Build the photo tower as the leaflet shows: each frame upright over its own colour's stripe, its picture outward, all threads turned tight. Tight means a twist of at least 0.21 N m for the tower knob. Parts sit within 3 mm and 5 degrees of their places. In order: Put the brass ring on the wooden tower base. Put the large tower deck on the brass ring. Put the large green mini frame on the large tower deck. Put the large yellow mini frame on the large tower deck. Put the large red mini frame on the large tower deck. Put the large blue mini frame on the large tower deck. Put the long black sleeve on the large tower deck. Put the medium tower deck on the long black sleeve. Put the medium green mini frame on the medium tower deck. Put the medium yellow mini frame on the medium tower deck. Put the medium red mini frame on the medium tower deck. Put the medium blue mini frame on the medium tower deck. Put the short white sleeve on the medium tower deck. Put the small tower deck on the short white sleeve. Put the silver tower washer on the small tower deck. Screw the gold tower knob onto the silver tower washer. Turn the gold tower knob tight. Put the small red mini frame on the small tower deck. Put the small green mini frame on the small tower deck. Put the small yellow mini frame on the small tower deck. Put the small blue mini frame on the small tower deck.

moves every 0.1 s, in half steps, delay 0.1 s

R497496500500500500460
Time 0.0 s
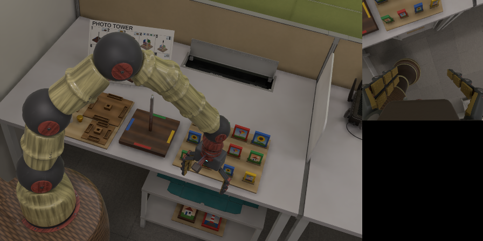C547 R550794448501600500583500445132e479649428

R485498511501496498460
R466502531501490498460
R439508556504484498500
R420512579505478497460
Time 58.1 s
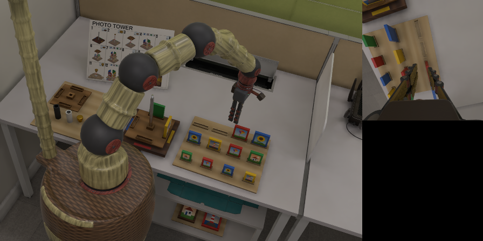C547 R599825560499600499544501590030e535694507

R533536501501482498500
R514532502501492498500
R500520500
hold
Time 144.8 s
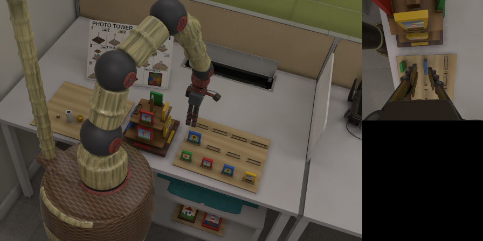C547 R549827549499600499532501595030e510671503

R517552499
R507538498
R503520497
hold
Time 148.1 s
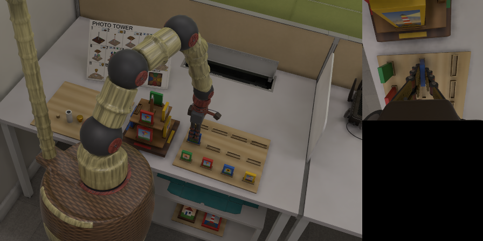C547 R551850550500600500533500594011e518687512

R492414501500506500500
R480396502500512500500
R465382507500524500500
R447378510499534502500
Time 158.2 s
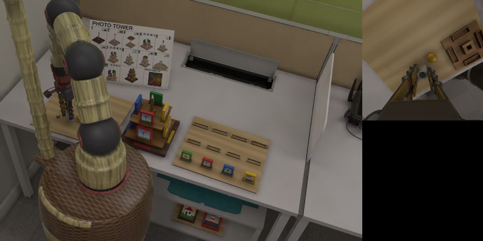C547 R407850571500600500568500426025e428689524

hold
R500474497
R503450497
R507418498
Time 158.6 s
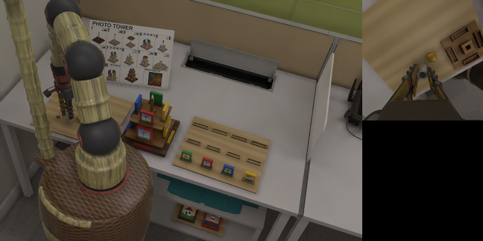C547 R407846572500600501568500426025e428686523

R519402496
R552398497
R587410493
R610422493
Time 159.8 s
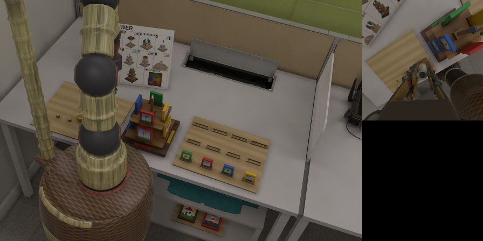C547 R462800568499600501568502426025e463652497

R617438491
R613448490
R604454491
R590464492
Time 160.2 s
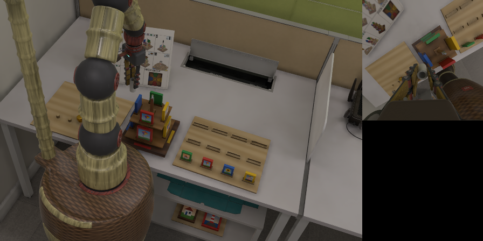C547 R485789567499600501568501426025e471648491

R575470495
R558478494
R541484495
R522490495
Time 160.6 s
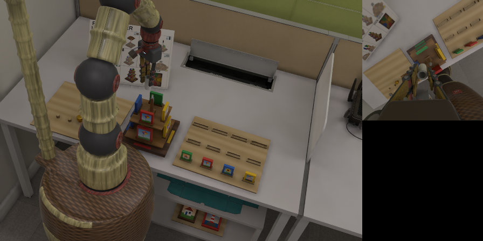C547 R497785566500600501568501426025e475647489

R508494496498500499500
hold
hold
hold
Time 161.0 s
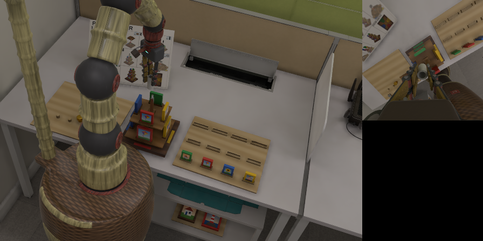C547 R498785566501600500568499426025e475647489

hold
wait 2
R507502485
R515506473502498501500
R517508467
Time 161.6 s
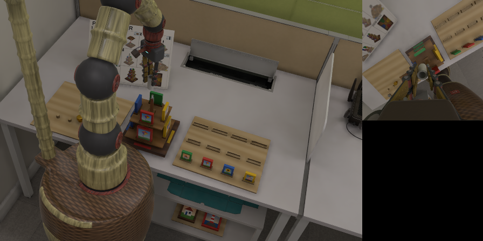C547 R499785565501600500568500426025e476647488

R513506472
R507512482
R502518494
R500522497
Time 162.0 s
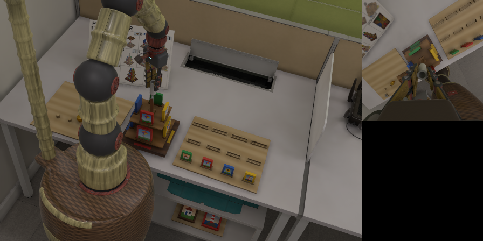C547 R501788561500600501568500427025e477647488

R500522500
R500522497
R501522496
R500528494
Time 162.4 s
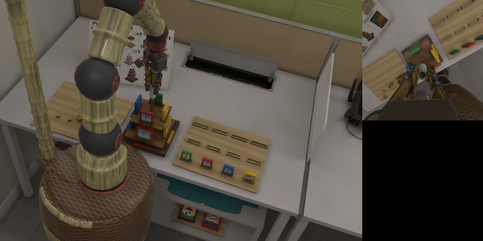C547 R501793561500600500568500427025e478649491

R500538497
R500554497
R501566498
R500562497
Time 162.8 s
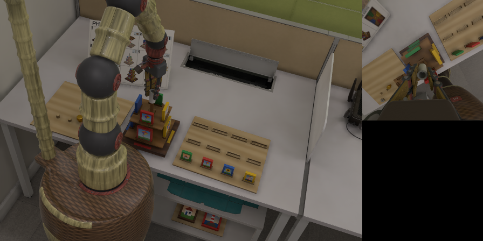C547 R501803561500600500568500427025e480654498

R500550497
R500532497
R500520497
R501508498
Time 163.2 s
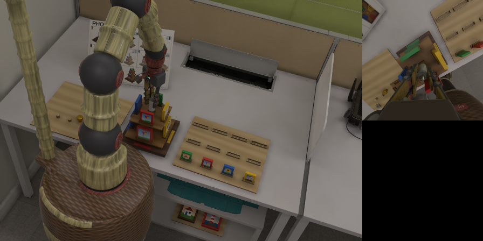C547 R501813561500600500568500427025e481659502

hold
hold
R500498497500500500515
hold
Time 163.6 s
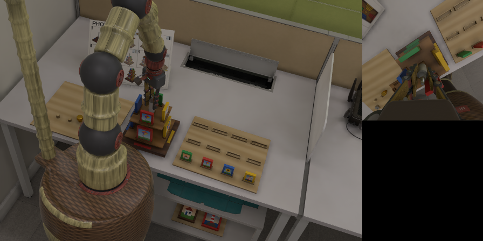C547 R501814561500600500568500427025e481659503

hold
hold
hold
R501496496
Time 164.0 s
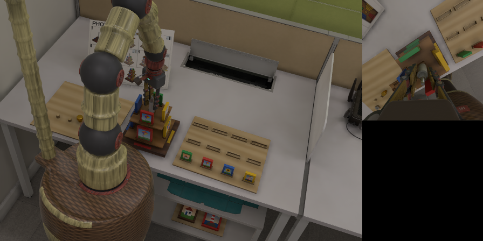C547 R501814561500600500568500427039e481659503

hold
hold
hold
R501474498
R501448498500500500503
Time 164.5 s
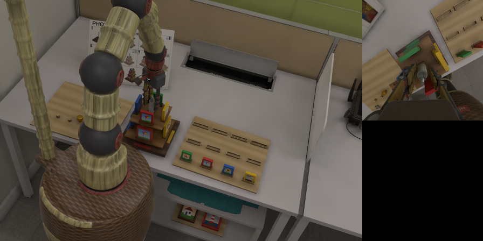C547 R501814561500600500568500427040e481658502

R501412498
R494394495500498500500
R468396494500492500500
R436420493499484502500
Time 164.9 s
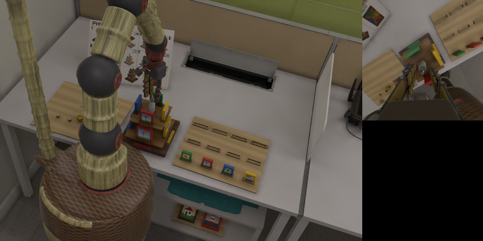C547 R500796561500600501569501428041e476649490

R403476491497476500500
R386528490497470500500
R383568487499470502500
R391582487500472503500
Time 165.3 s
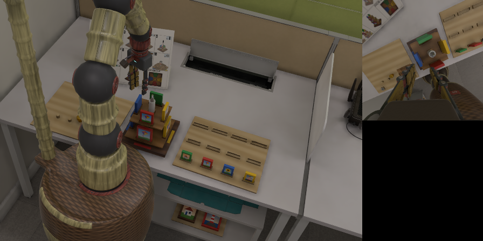C547 R480794560501600500580499440043e468649490

R401594487500474503500
R409602486500476503500
R414608487500478503500
R415608489502480501500
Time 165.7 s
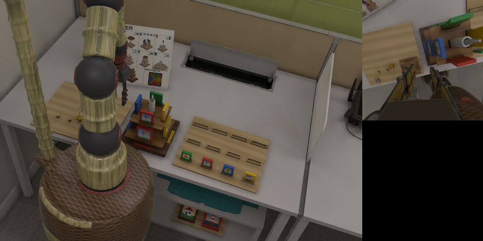C547 R461814558501600500589499455043e460658503

R421602488502480501500
R428594489500482503500
R447582492502486504500
R464572493503490503500
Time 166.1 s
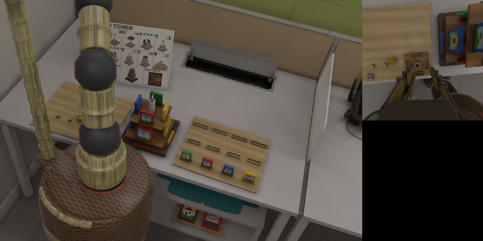C547 R445834557501600499594499467043e451671515

R482556493
R493542496502498501500
R500522497
hold
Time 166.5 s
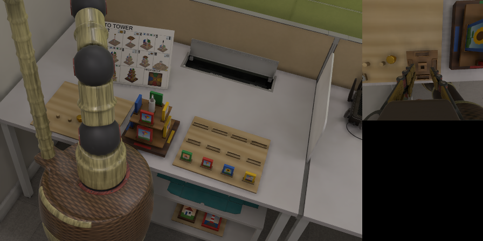C547 R442845557501600500595499470043e449678520

R500498497
hold
hold
hold
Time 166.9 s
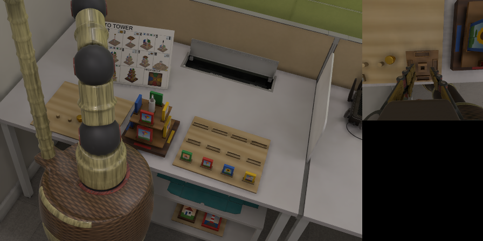C547 R442846557500600500595500470043e449678520

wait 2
R501512496
R501528496
R500538494
R500534497
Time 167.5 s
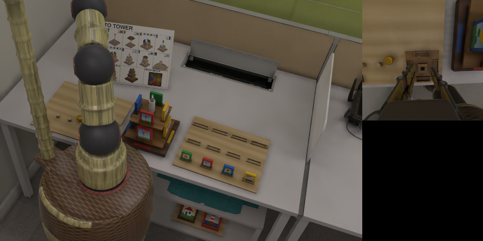C547 R442850556500600500595500470043e448683523

R500526497
R501518496
R500508497
hold
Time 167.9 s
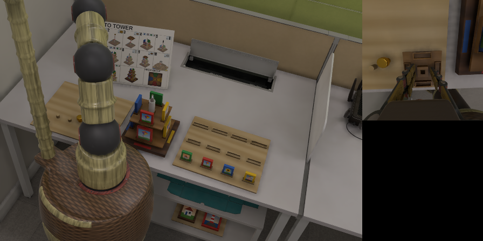C547 R442856556500600500595500470043e447686525

hold
R501498498500500500476
hold
Re505506494
hold
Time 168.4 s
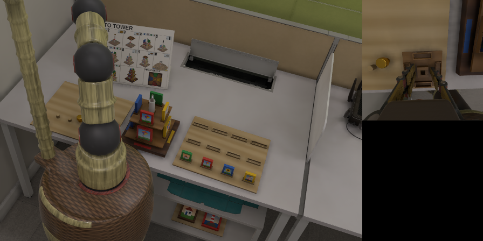C547 R442856556500600500596500470043e448687525

hold
hold
hold
hold
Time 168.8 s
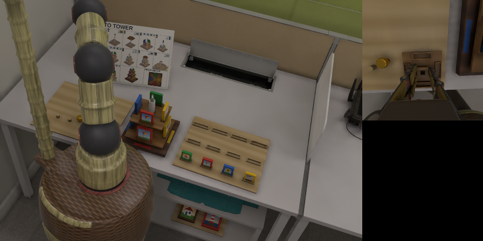C547 R442856556500600500595500470031e448687524

hold
hold
hold
hold
R500476497
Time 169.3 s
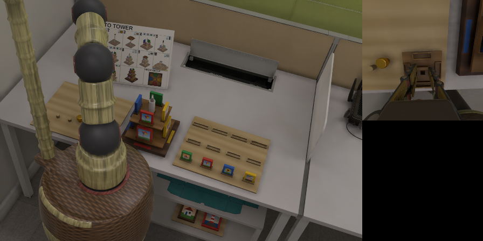C547 R442856556500600500595500470030e448687524

R503452497
R510420501
R523402501
R536388507
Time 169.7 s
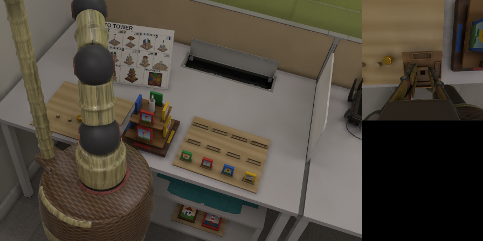C547 R444842556500600500595500470030e450676517

R548382509
R553380511
R556380511
R555380510
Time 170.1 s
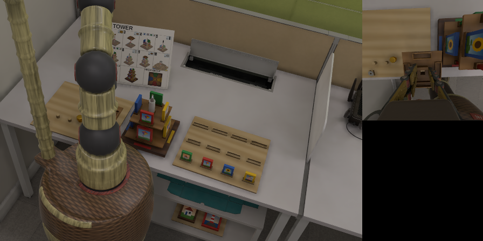C547 R454819558500600500595501470030e458660504

R555380510
R556392508
R558406509
R558430509
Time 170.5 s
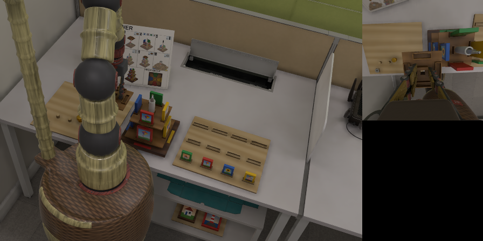C547 R465798560500600500595500470030e464650491

R555448512498498499500
R545464509
R535472506
R518482500
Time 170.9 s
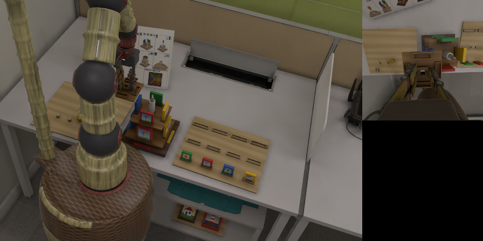C547 R474790563500600499596500471030e467647488

R507492498
hold
hold
hold
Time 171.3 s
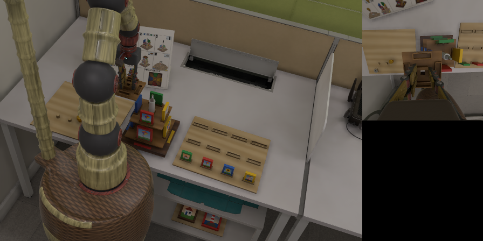C547 R475790563500600500596499471030e467647488

hold
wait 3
R525498495
R552500494
R578500495
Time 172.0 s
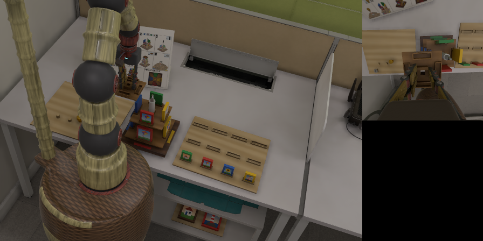C547 R478790562500600500596500471030e469647488

R589502494
R582502493
R567504491
R549504494
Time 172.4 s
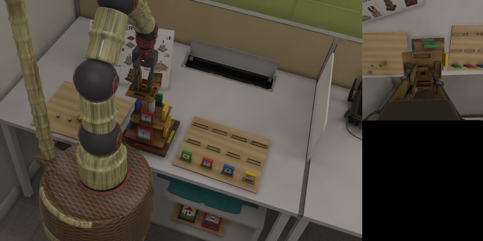C547 R495791562499600500596500471030e475648489

R535506496
R518512497
R505518497500502500500
R500520497
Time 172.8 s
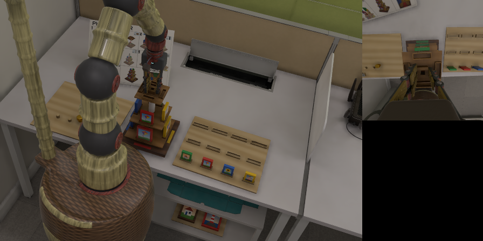C547 R501793562500600500596500471030e477650492

R500520497
R501520496
R501520496
R500520497
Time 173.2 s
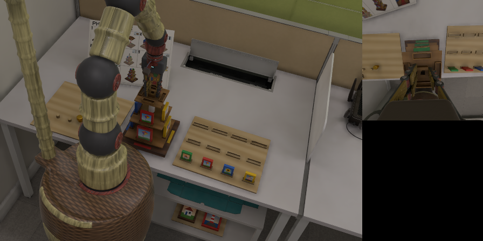C547 R501798561500600499595500470030e478652494

R500522497500498500500
R498522499502496501500
R498518499500494500500
R498508499
